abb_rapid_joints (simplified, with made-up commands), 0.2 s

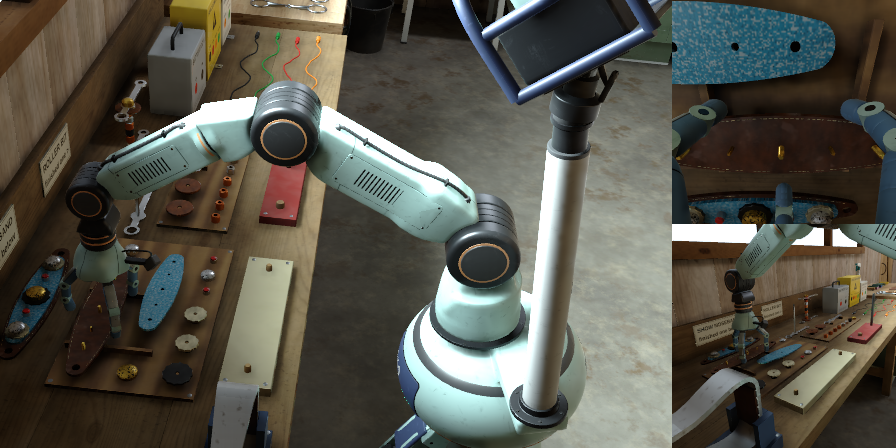R joints 8 47 69 2 57 -60, 601 -91 34, -1 0 -100, 64 77 0, 112, tips 0 -64 146, 55 32 147, -55 32 147. Torso joints 273. Base. Camera 379 1095 1090, -12 -80 -59, -99 9 8
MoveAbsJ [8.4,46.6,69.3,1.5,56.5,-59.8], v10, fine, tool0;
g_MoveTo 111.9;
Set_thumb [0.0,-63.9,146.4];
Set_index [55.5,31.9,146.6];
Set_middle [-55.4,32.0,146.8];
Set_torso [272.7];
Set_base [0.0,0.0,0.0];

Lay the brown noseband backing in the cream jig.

MoveAbsJ [8.4,47.4,69.6,1.6,55.3,-59.8], v60, fine, tool0;
g_MoveTo 103.3;
Set_thumb [0.0,-58.7,146.4];
Set_index [51.8,30.1,146.6];
Set_middle [-51.8,30.2,146.8];
Set_base [0.0,0.2,0.0];
